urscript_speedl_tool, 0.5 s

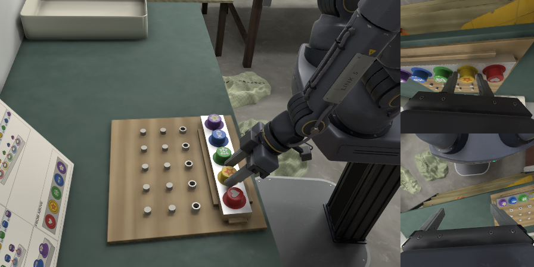R 194 373 972, 0 100 0, -2 0 -100, 110. L 114 627 566, -56 83 3, -5 0 -100, 45. Base. Camera 679, 5 67 74, 100 -7 0

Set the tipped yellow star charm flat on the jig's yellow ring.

speedl(in_tool([0.000, -0.001, 0.000, 0.00, 0.00, 0.00]), a=5) # right
rq_move(0) # right
speedl(in_tool([-0.037, 0.010, -0.068, -0.01, 0.21, -0.01]), a=5) # left
rq_move(58) # left
set_base([0.000, 0.000, 0.000])
